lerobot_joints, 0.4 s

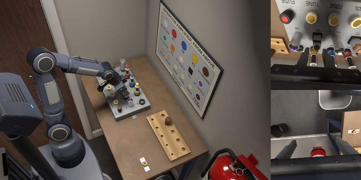R joints -19 -7 -18 107 -22 80 4, 329 -300 222, 0 0 -100, -3 100 0, 110. L joints -4 6 -20 118 -21 28 -2, 440 329 116, 43 1 -90, -3 100 0, 36. Torso joints 496. Camera 166 -464 1224, 23 56 -80, 92 -39 0
{"right_j1.pos": -19.4, "right_j2.pos": -7.1, "right_j3.pos": -18.3, "right_j4.pos": 107.5, "right_j5.pos": -22.4, "right_j6.pos": 80.2, "right_j7.pos": 3.7, "right_grip.pos": 100, "left_j1.pos": -4.3, "left_j2.pos": 5.7, "left_j3.pos": -19.6, "left_j4.pos": 117.6, "left_j5.pos": -20.7, "left_j6.pos": 28.5, "left_j7.pos": -2.0, "left_grip.pos": 33, "t1.pos": 495.6}

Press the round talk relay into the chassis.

{"right_j1.pos": -19.4, "right_j2.pos": -7.1, "right_j3.pos": -18.3, "right_j4.pos": 107.5, "right_j5.pos": -22.4, "right_j6.pos": 80.1, "right_j7.pos": 3.7, "right_grip.pos": 100, "left_j1.pos": -10.9, "left_j2.pos": 11.4, "left_j3.pos": -15.3, "left_j4.pos": 103.5, "left_j5.pos": -20.7, "left_j6.pos": 50.3, "left_j7.pos": 6.4, "left_grip.pos": 44, "t1.pos": 495.6}
